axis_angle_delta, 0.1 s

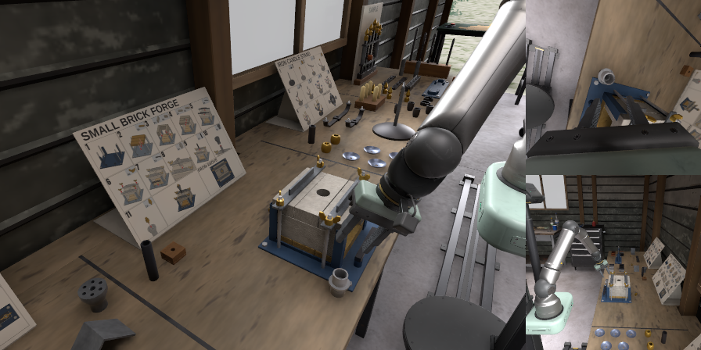R 357 468 121, 38 7 -92, 84 38 38, 46. Base. Camera 260 964 556, 45 -73 -52, -85 -52 0

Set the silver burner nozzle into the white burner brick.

position: 0.5 1.7 -1.1; rotation: -0.24 0.93 0.27 13.0
base: 0.0 0.0 0.0
